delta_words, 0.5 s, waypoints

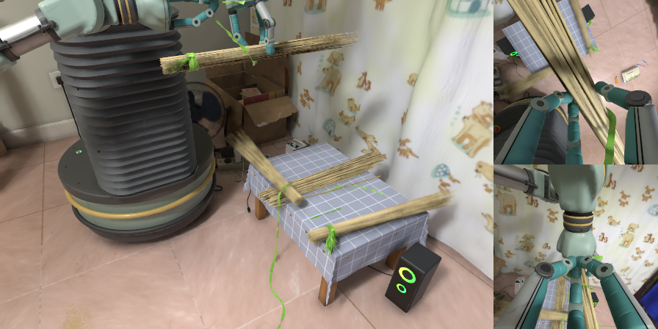R -74 73 707, 92 0 39, 38 22 -90, 0, tips 0 -6 147, 4 3 147, -5 4 147. L 27 172 718, 25 95 -17, 46 -27 -85, 28, tips 0 41 147, 8 -9 147, -8 -9 147. Camera 834, -1 56 83, 100 2 0

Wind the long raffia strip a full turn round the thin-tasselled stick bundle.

R left 3 down 103 away 49 tipnear 47 tipright 20 open 54t500534473i462477458m538477459 L up 1 tipaway 0 close 15t500470490i487520488m515517488
